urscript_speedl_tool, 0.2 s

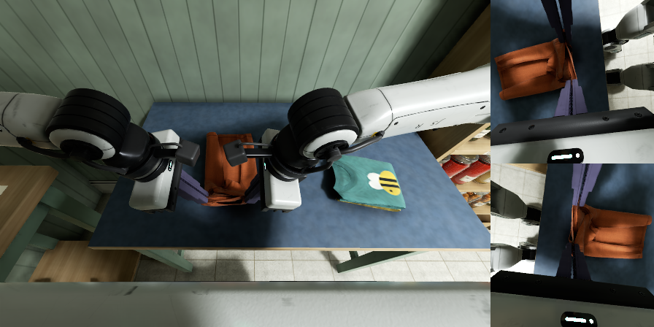R 13 393 190, -27 95 12, -1 -13 99, 5. L -100 394 189, 27 96 12, 1 13 -99, 3. Base. Head 0 54. Camera 479, 0 81 58, 100 0 0

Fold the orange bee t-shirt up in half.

speedl(in_tool([0.016, 0.068, -0.047, 0.02, 0.06, -0.03]), a=5) # right
rq_move(242) # right
speedl(in_tool([0.010, -0.066, -0.048, -0.02, 0.07, -0.01]), a=5) # left
rq_move(254) # left
set_base([0.000, 0.000, 0.00])
set_head([0.00, 0.00])
